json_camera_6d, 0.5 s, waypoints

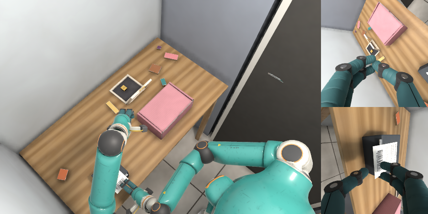R -138 339 1098, -59 -12 80, -48 -75 -46, 22, tips 0 -20 145, 12 19 147, -12 19 147. L -114 41 937, 9 -24 97, 0 97 24, 0, tips 0 4 145, 12 -6 146, -12 -5 146. Base. Camera 2023, 3 -47 -88
{"right": {"position": [-0.138, 0.339, 1.098], "rotation": [-0.657, 0.652, -0.379, -0.475, -0.748, -0.463], "gripper": 0.022, "thumb": [0.000, -0.020, 0.145], "index": [0.012, 0.019, 0.147], "middle": [-0.012, 0.019, 0.147]}, "left": {"position": [-0.114, 0.041, 0.937], "rotation": [0.996, 0.025, -0.083, -0.004, 0.970, 0.243], "gripper": 0.000, "thumb": [0.000, 0.004, 0.145], "index": [0.012, -0.006, 0.146], "middle": [-0.012, -0.005, 0.146]}, "base": [0.000, 0.000, 0.000]}

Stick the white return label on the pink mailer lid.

{"right": {"position": [-0.143, 0.347, 1.103], "rotation": [-0.653, 0.660, -0.371, -0.481, -0.740, -0.471], "gripper": 0.022, "thumb": [0.000, -0.020, 0.145], "index": [0.012, 0.020, 0.147], "middle": [-0.012, 0.018, 0.146]}, "left": {"position": [-0.114, 0.041, 0.937], "rotation": [0.996, 0.025, -0.083, -0.004, 0.970, 0.244], "gripper": 0.000, "thumb": [0.000, 0.002, 0.145], "index": [0.012, -0.004, 0.146], "middle": [-0.012, -0.004, 0.145]}, "base": [0.000, 0.000, 0.000]}
